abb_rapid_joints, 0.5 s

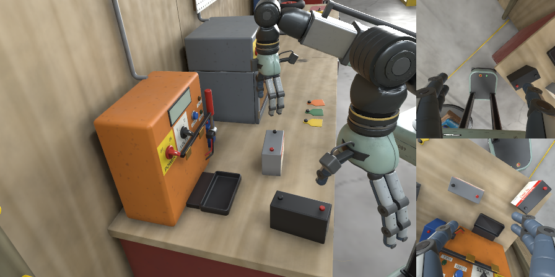R joints 37 113 89 0 -113 -114, 424 -452 301, 0 0 -100, 23 97 0, 94, tips 0 -58 146, 12 53 147, -12 53 147. L joints -20 114 171 0 -114 110, 558 -18 336, 0 0 -100, 0 -100 0, 126, tips 0 75 145, 12 -74 147, -12 -74 147. Torso joints 715. Camera 896 229 730, -31 -78 -55, -89 44 -11
T_ROB_R: MoveAbsJ [36.8,113.2,89.3,-0.3,-113.1,-113.9], vmax, fine, tool0;
T_ROB_R: g_MoveTo 93.8;
T_ROB_R: Set_thumb [0.0,-57.8,145.7];
T_ROB_R: Set_index [11.5,53.2,146.7];
T_ROB_R: Set_middle [-11.5,53.2,146.7];
T_ROB_L: MoveAbsJ [-20.3,113.5,170.8,-0.1,-113.5,110.3], vmax, fine, tool0;
T_ROB_L: g_MoveTo 126.1;
T_ROB_L: Set_thumb [0.0,75.2,145.4];
T_ROB_L: Set_index [11.5,-74.1,146.5];
T_ROB_L: Set_middle [-11.5,-74.1,146.5];
Set_torso [715.0];

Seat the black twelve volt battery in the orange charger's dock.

T_ROB_R: MoveAbsJ [22.9,108.7,35.1,0.3,-108.4,-81.3], vmax, fine, tool0;
T_ROB_R: g_MoveTo 84.8;
T_ROB_R: Set_thumb [0.0,-52.3,145.6];
T_ROB_R: Set_index [11.5,50.0,146.5];
T_ROB_R: Set_middle [-11.5,50.0,146.5];
